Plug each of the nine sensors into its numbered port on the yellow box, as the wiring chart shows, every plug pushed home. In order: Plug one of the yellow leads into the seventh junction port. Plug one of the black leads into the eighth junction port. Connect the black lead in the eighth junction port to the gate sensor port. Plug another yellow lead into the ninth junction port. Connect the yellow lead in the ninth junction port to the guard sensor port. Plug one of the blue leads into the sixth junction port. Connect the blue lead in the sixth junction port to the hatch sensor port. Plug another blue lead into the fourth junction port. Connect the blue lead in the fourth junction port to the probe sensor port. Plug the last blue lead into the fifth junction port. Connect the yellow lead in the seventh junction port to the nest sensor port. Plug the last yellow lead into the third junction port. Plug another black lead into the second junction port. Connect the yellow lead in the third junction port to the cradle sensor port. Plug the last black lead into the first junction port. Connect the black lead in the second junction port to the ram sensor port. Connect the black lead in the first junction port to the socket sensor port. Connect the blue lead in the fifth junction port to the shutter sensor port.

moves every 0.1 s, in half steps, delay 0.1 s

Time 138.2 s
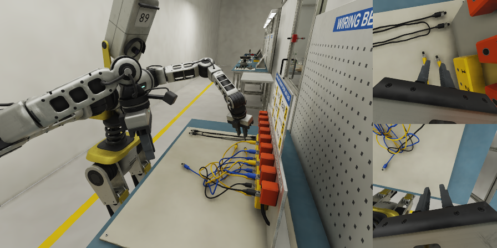C523 R473571366519598502512500401024e399546344 L567612482530590531572500430024e523535526

L534550505523528474500
L535564503521528473500e506550475
L521564500513518481500e505554485
L506554500e503546490
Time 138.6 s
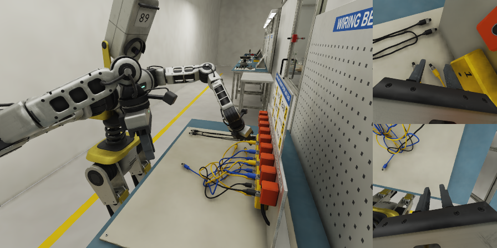C523 R472571366519598502512500401024e399546344 L574623482552578536557501418046e524541520

L500542500e501528490
L498532499500498500500e501520492
L494518500500490500500
L487506502499478502486
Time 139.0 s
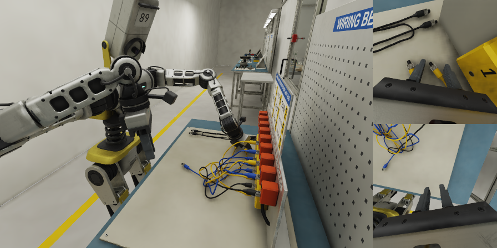C523 R473571366519598502512500401024e399546344 L574632482553576537557500418046e524548518

L484500497497472501500
L485500493497472503476
L489502494497472503500
L490504497497474503477
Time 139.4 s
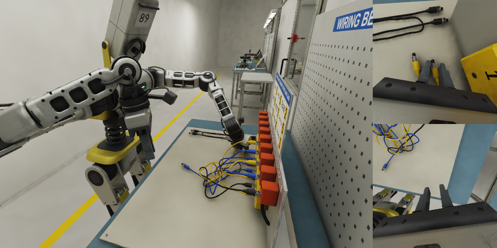C523 R473571366519598502512500401024e399546344 L571632482543578545572500431022e524551514

L492504498499484502500
hold
hold
hold
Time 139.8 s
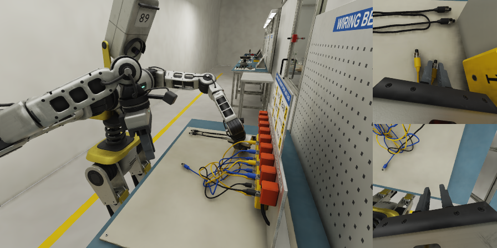C523 R473571366519598502512500401024e399546344 L570632481538578549579500438014e523553511

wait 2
L498502506497488501500
L496502511497474501500
L496500513500470500500
L496500511502472501515
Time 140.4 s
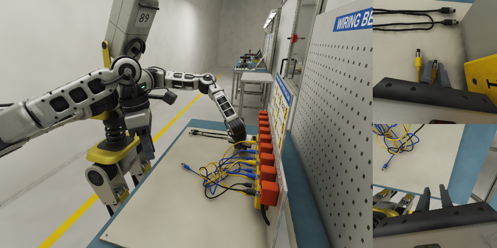C523 R472571366519598502512500401024e399546344 L570632482533579552584500446014e523554510

L498500508500484500506
L499500502497494501500
L497502491492500504500
L492504480485500508500
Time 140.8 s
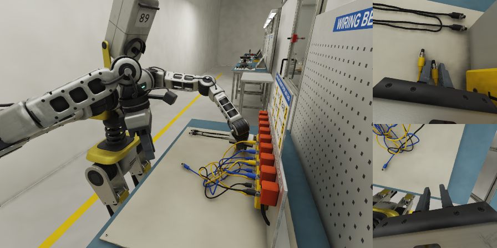C523 R472571366519598502512500401024e399546344 L569632484526579555591500458020e522555509

L493504483
hold
hold
L499502497498502499490
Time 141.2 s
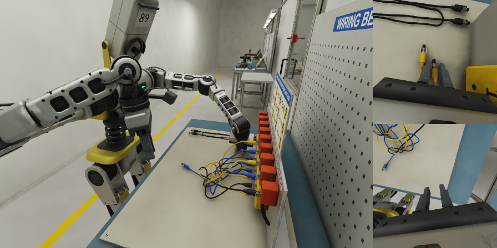C523 R472571366519598502512500401024e399546344 L568632481523583550591500458020e523555510

L499502497497502501490
L500502500499500502487
hold
hold
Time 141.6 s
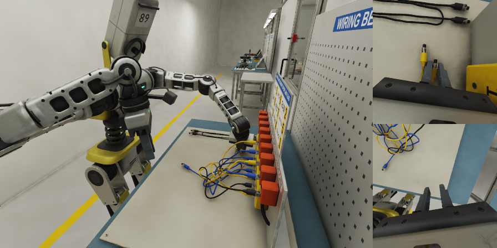C523 R472571366519598502512500401024e399546344 L568632481523584549591500458014e523555510

hold
hold
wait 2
L500476500
L496446494500504500500
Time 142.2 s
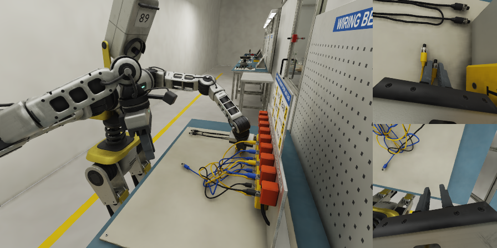C523 R472571366519598502512500401024e399546344 L568632481523584549591500458014e523555510

L487414481501512498500
L479402468500524500500
L482404458500544500500
L488414452500564500500
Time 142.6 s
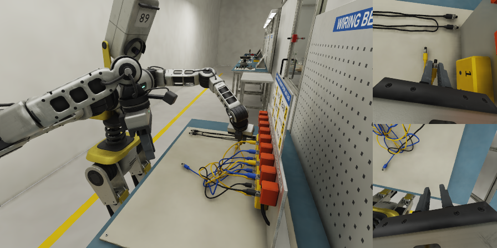C523 R473571366519598502512500401024e399546344 L565616477528584547586500449014e523544513

L493428449500574500500
L495446450502578501500
L496478448502578501500
L496510448500578500500
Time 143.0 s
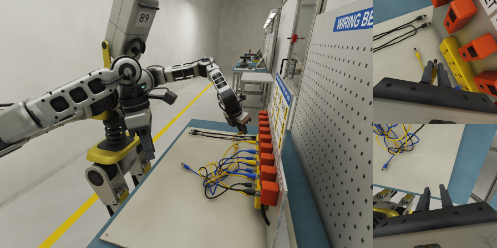C523 R473571366519598502512500401024e399546344 L563600466548584526548500413014e522533519

L494540448500580500500
L493560449499578502500
L500564454499564502500
L511560461498548499500e505532497
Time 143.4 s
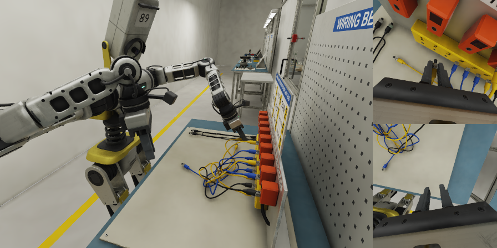C523 R473571366519598502512500401024e399546344 L562607455554584496492501400014e523536524

L523550474498526499500e504526489
L530538485500510500500
L520522492
L507508498
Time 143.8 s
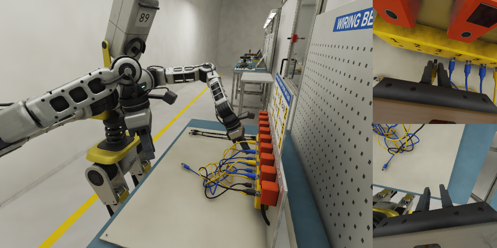C523 R473571366519598502512500401024e399546344 L566618449552584483469500405014e524542522

hold
hold
L505500497
L512500495
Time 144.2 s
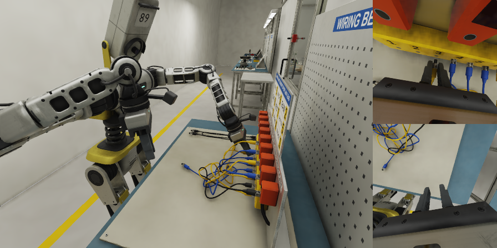C523 R473571366519598502512500401024e399546344 L567619449552584483469500405014e524543521

L515500494
L516500495498500499500
L515500494
L513500494
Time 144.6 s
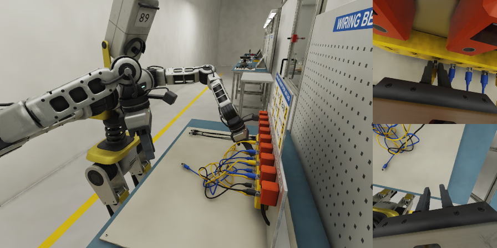C523 R472571366519598502512500401024e399546344 L570619448552584483469500405014e524543520

L512500495
hold
L510500495
hold
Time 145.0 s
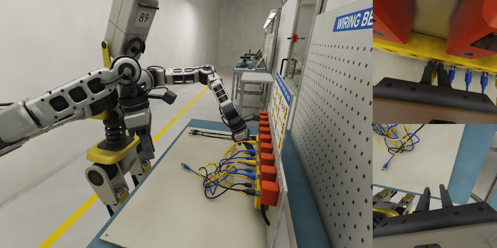C523 R472571366519598502512500401024e399546344 L571619447551584483469500405014e524544520

hold
hold
L505500497
L502500501499500497514
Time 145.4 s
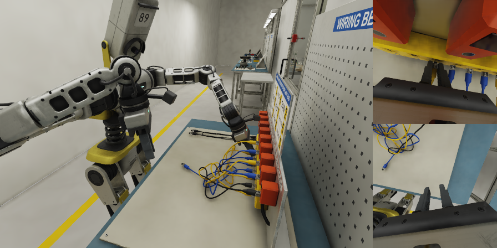C523 R472571366519598502512500401024e399546344 L571619447551584483469500405014e524544520

L500500500499500497505
hold
L502500501500500500500
L499502502
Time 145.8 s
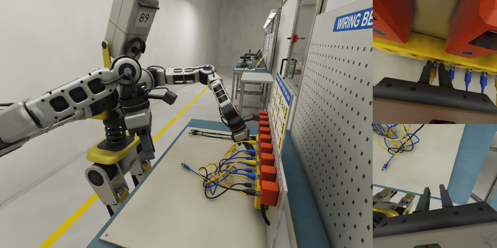C523 R472571366519598502512500401024e399546344 L571619447552584483469500405019e524544520

L491502503
L481502506
hold
hold
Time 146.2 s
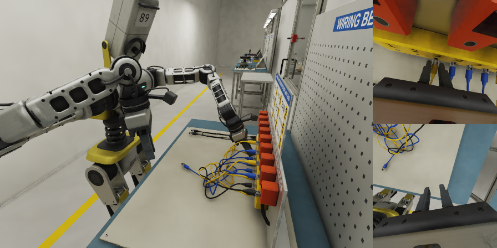C523 R473571366519598502512500401024e399546344 L568619448552584483469500405019e524543521

L500500500
L498502499500500500481
L500500500
hold
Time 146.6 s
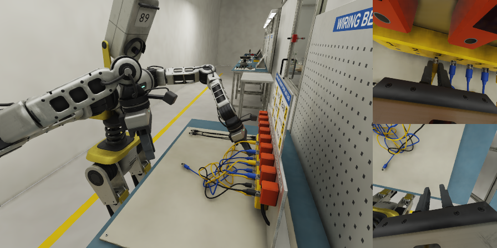C523 R473571366519598502512500401024e399546344 L568619448552584483469500405014e524543521

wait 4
L501502498
hold
L503502497
L512502495
L520500492
L522502490
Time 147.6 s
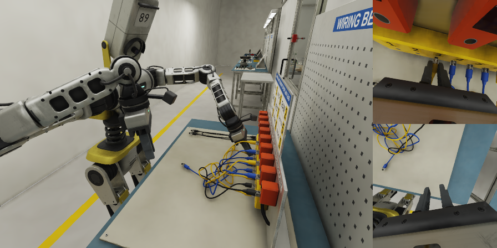C523 R472571366519598502512500401024e399546344 L569619448551584484469500405014e524544520

L517502493
hold
hold
L517502493498502499508
hold
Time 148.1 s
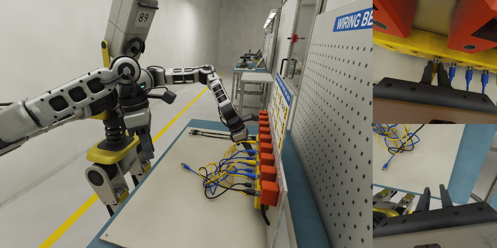C523 R472571366519598502512500401024e399546344 L569619448551585484469500405014e524544520

L517502493
L513500494
hold
hold
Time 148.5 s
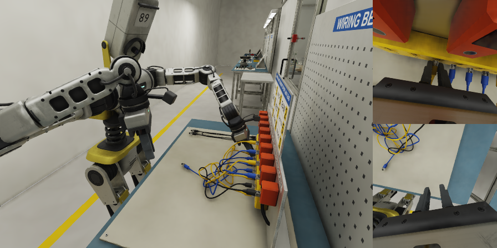C523 R472571366519598502512500401024e399546344 L570619448550585484469500405015e524544520

hold
hold
L503500497
L498500499
L496500499499500497500
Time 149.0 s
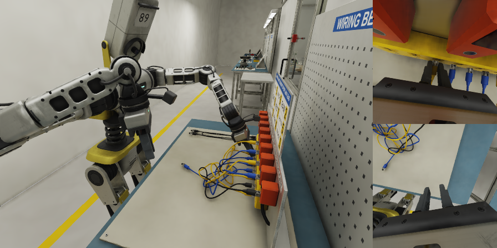C523 R472571366519598502512500401024e399546344 L570619448551585484469500405014e524544520

L496500499501500498515
L496500499500500500510
hold
hold
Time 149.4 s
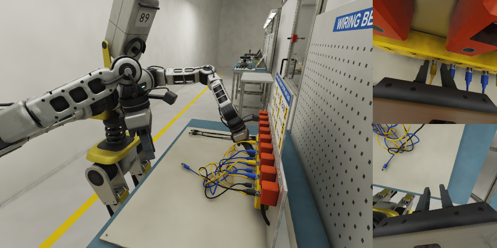C523 R473571366519598502512500401024e399546344 L570619447552584483469500405025e524544520

L499496502
L490476505
L480452508
L487428515
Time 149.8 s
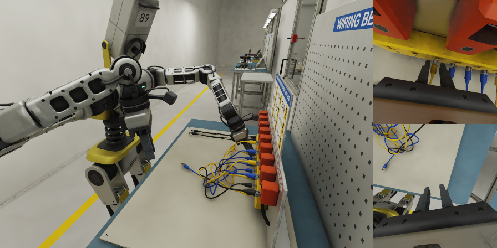C523 R473571366519598502512500401024e399546344 L569617448551584483469500405024e524542521

L499412523
L508402534
L513410551501500503500
L521456576501498504500
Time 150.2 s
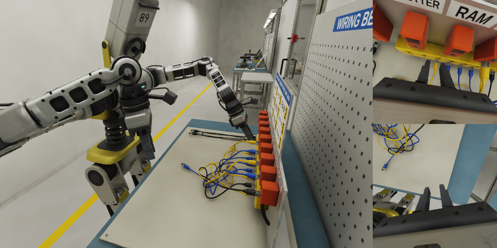C523 R473571366519598502512500401024e399546344 L568599453552584483469500405024e522533529

L529506598502498507500e484498575
L535536606504498508500e485514573
L537540605504498508500e485524567
L538544603502498507500e485528560
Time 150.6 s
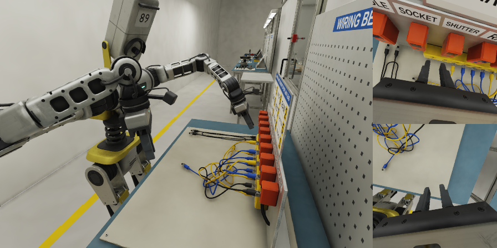C523 R473571366519598502512500401024e399546344 L575598475548587485470500405024e518533548

L541544602502498507500e483524553
L542544602502498507500
L539542599502498507500
L533534585503500505500
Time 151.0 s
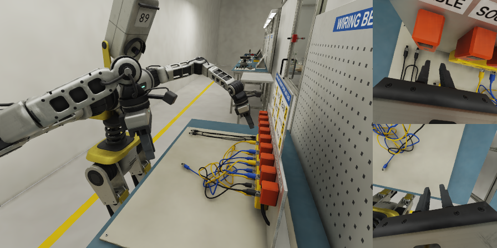C523 R473571366519598502512500401024e399546344 L582606494543589487471500404024e515537556

L526526563503500503500
L514514534501498503500
hold
hold
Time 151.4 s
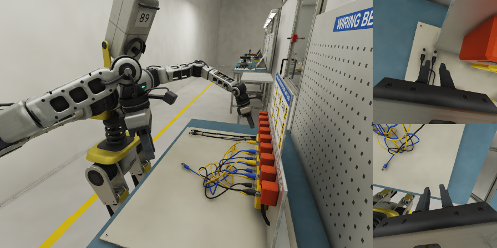C523 R473571366519598502512500401024e399546344 L588612508541591488472500404024e513541561

hold
L508534496
L515568492
L518584491
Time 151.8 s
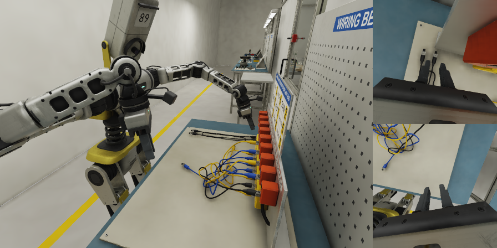C523 R472571366519598502512500401024e399546344 L589617508540591488472500404024e514542560

L518576491
L512558495
L509540499
L504520499
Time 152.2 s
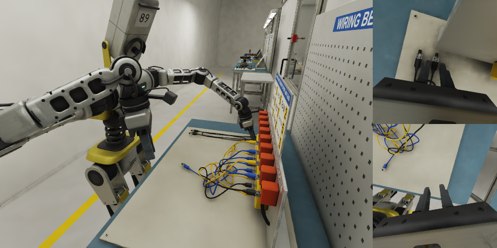C523 R473571366519598502512500401024e399546344 L592632507540591488472500404024e518551552

hold
hold
L500504500500500500476
hold
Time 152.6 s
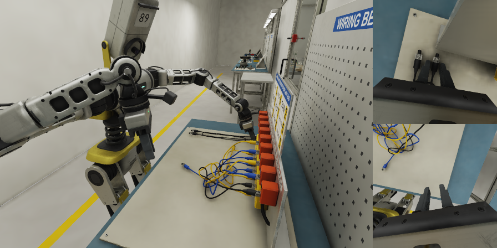C523 R472571366519598502512500401024e399546344 L592632507541591488472500404014e518551552

hold
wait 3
L492476499
L482446498e489464520
L470416488e488448525
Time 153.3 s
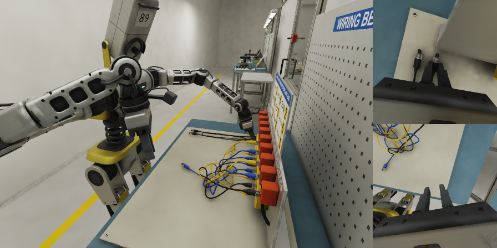C523 R473571366519598502512500401024e399546344 L591629506541590488472500404014e517548555

L458408474
L449428443
L443460416502502501500
L440484400
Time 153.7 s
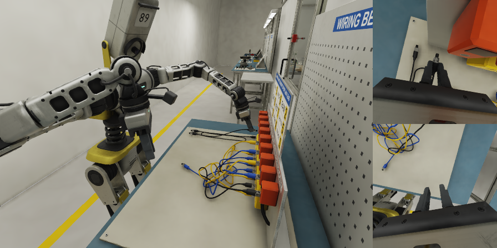C523 R472571366519598502512500401024e399546344 L583614500541590488472500404014e515540557

L439496396500502500500
L438502394498504499500e520486437
L439508396e521492429
L456514408
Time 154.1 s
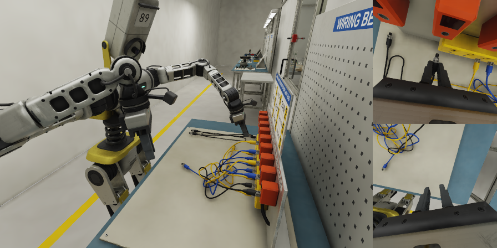C523 R473571366519598502512500401024e400546344 L569612475541590487470500405014e520537542

L475522422499502502500
L504530449
L523532474
L520522490
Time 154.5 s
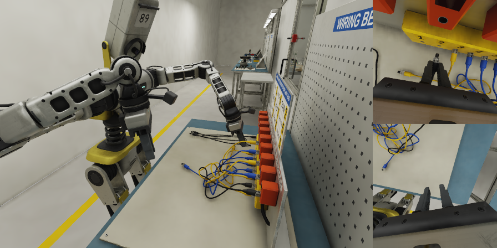C523 R473571366519598502512500401024e399546344 L565616461540591487469500405014e523540532

hold
hold
hold
hold
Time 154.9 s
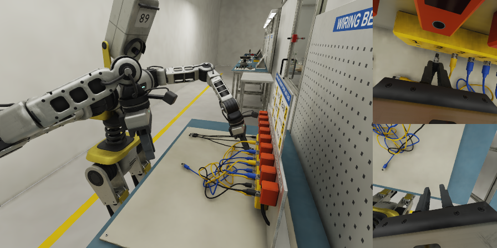C523 R472571366519598502512500401024e399546344 L567619460540591487469500405014e523542530

hold
L509500499
L516500497
L516500495
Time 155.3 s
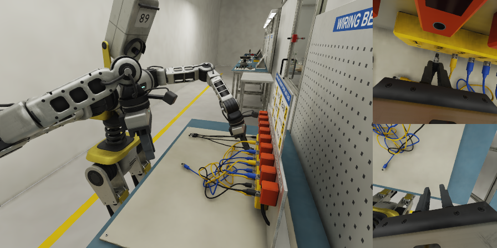C523 R472571366519598502512500401024e399546344 L569619460540591487469500405014e523542530

L517500493
L520500492
L524500491499500497500
L521500492
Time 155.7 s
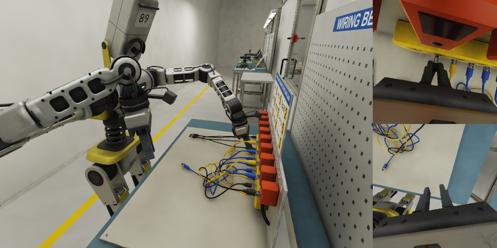C523 R472571366519598502512500401024e399546344 L571619459540591487469500405014e524543528

L517500493
L515500494
hold
hold
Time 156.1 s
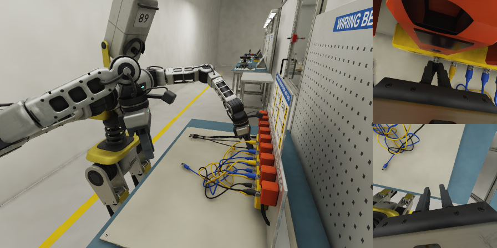C523 R472571366519598502512500401024e399546344 L572619459540591488469500405014e524543527

hold
hold
hold
hold
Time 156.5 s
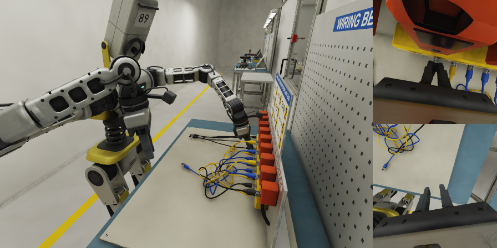C523 R472571366519598502512500401024e399546344 L572619459540591488469500405014e524543527

hold
hold
hold
hold
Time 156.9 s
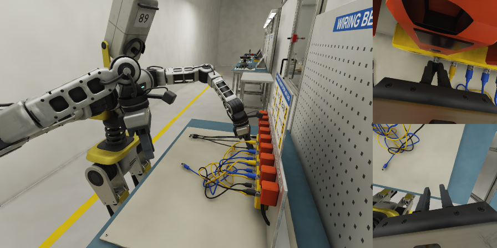C523 R472571366519598502512500401024e399546344 L572619459540591488469500405014e524543527

hold
hold
hold
hold
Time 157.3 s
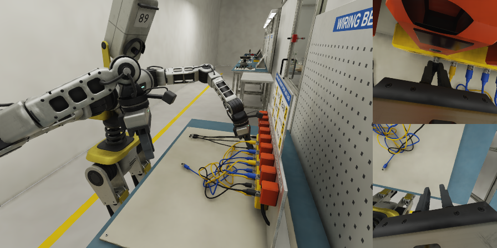C523 R472571366519598502512500401024e399546344 L572619459540591488469500405014e524543527

hold
hold
hold
hold
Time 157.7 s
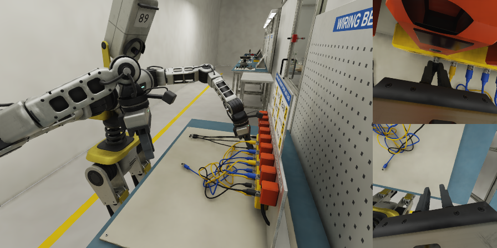C523 R472571366519598502512500401024e399546344 L572619459540591488469500405014e524543527

hold
hold
L506500496
L498500499
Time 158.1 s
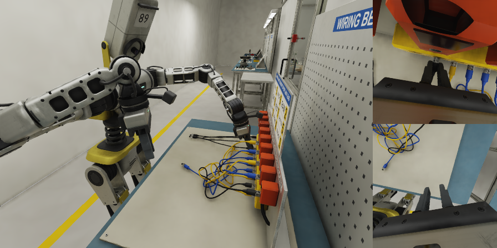C523 R472571366519598502512500401024e399546344 L572619459540591488469500405014e524543527

L496500499
L496500499500500500514
L496500499500500500510
hold
